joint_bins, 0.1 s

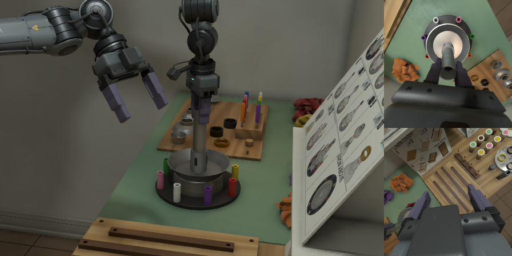R joints -18 58 -22 143 22 -88 61, 370 -335 1197, 56 -32 -77, -50 -87 0, 94. L joints 93 -4 -133 85 -47 7 -145, 435 -8 1059, 0 0 -100, -56 83 0, 35. Torso joints 772. Camera 635 -1253 1561, -16 91 -39, 98 19 2

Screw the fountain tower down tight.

128 128 128 128 128 128 128 255 128 128 128 128 128 128 126 84 128
